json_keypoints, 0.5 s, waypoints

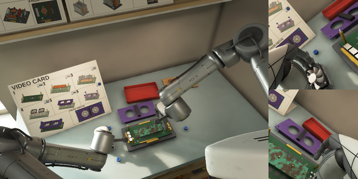R 567 -56 901, -1 0 -100, 100 0 -1, 29, tips 14 19 125, 16 81 125, 6 47 80, -11 43 71. L 565 215 846, 0 0 -100, -100 -1 0, 59, tips 13 -14 134, 26 -88 135, 6 -90 135, -11 -47 60. Base. Camera 33 223 1734, 67 -19 -72, -31 -95 -3
{"right": {"points": [567.6, -56.2, 1021.1, 542.3, -56.3, 901.2, 591.5, -56.1, 900.9], "thumb": [14.2, 18.7, 124.9], "index": [16.5, 81.1, 124.7], "middle": [6.3, 47.1, 79.8], "ring": [-10.6, 43.4, 70.7]}, "left": {"points": [565.0, 215.4, 965.7, 525.6, 215.2, 845.7, 604.6, 215.8, 845.7], "thumb": [12.6, -13.9, 133.9], "index": [26.5, -88.4, 135.2], "middle": [6.4, -89.7, 135.2], "ring": [-10.7, -47.0, 60.0]}, "base": [0.0, 0.0, 0.000]}

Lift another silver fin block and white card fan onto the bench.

{"right": {"points": [567.7, -56.1, 1021.2, 541.4, -56.0, 901.3, 592.7, -55.8, 901.0], "thumb": [14.5, 17.4, 122.6], "index": [16.4, 83.9, 125.1], "middle": [6.3, 47.1, 80.8], "ring": [-10.6, 43.4, 71.6]}, "left": {"points": [565.2, 215.1, 966.3, 520.4, 214.7, 846.2, 610.4, 215.5, 846.4], "thumb": [11.4, -6.8, 133.7], "index": [26.7, -95.9, 135.4], "middle": [6.4, -97.0, 135.3], "ring": [-10.6, -46.1, 62.0]}, "base": [0.0, 0.1, 0.000]}
